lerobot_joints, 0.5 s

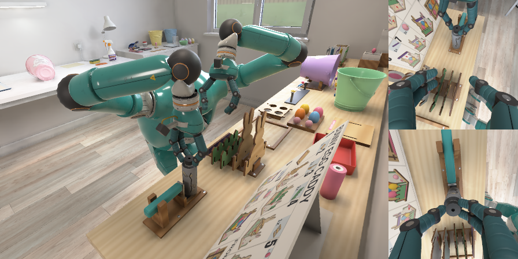R joints -21 138 84 90 119 -102 -147, 500 -247 919, 0 1 -100, -97 -24 0, 21, tips 0 -21 145, 12 17 147, -12 16 146. L joints 151 48 -61 109 -76 84 -48, 412 -88 989, 28 -42 -86, -86 -51 -3, 59, tips 0 39 145, 12 -37 146, -12 -37 146. Torso joints 227. Base. Camera 883 -472 1261, -73 46 -50, 55 84 -3
{"right_j1.pos": -20.9, "right_j2.pos": 137.7, "right_j3.pos": 83.5, "right_j4.pos": 90.4, "right_j5.pos": 118.5, "right_j6.pos": -101.8, "right_j7.pos": -146.8, "right_grip.pos": 16, "right_thumb_x.pos": 0.0, "right_thumb_y.pos": -21.4, "right_thumb_z.pos": 145.2, "right_index_x.pos": 11.5, "right_index_y.pos": 16.8, "right_index_z.pos": 146.8, "right_middle_x.pos": -11.5, "right_middle_y.pos": 16.0, "right_middle_z.pos": 146.4, "left_j1.pos": 151.5, "left_j2.pos": 48.0, "left_j3.pos": -61.0, "left_j4.pos": 109.2, "left_j5.pos": -75.7, "left_j6.pos": 83.6, "left_j7.pos": -48.0, "left_grip.pos": 47, "left_thumb_x.pos": 0.0, "left_thumb_y.pos": 38.8, "left_thumb_z.pos": 145.3, "left_index_x.pos": 11.5, "left_index_y.pos": -37.4, "left_index_z.pos": 146.4, "left_middle_x.pos": -11.5, "left_middle_y.pos": -37.5, "left_middle_z.pos": 146.4, "t1.pos": 227.1, "forward.pos": 0.0, "left.pos": 0.0, "turn_left.pos": 0.0}

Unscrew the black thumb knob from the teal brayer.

{"right_j1.pos": -16.8, "right_j2.pos": 137.9, "right_j3.pos": 77.8, "right_j4.pos": 90.8, "right_j5.pos": 120.0, "right_j6.pos": -100.0, "right_j7.pos": -90.1, "right_grip.pos": 26, "right_thumb_x.pos": 0.0, "right_thumb_y.pos": -25.9, "right_thumb_z.pos": 145.3, "right_index_x.pos": 11.5, "right_index_y.pos": 24.5, "right_index_z.pos": 146.8, "right_middle_x.pos": -11.5, "right_middle_y.pos": 24.8, "right_middle_z.pos": 146.6, "left_j1.pos": 151.3, "left_j2.pos": 48.1, "left_j3.pos": -61.0, "left_j4.pos": 109.3, "left_j5.pos": -75.8, "left_j6.pos": 83.5, "left_j7.pos": -48.0, "left_grip.pos": 47, "left_thumb_x.pos": 0.0, "left_thumb_y.pos": 38.8, "left_thumb_z.pos": 145.4, "left_index_x.pos": 11.5, "left_index_y.pos": -37.7, "left_index_z.pos": 146.4, "left_middle_x.pos": -11.5, "left_middle_y.pos": -37.7, "left_middle_z.pos": 146.4, "t1.pos": 228.0, "forward.pos": -0.2, "left.pos": 0.0, "turn_left.pos": 0.0}
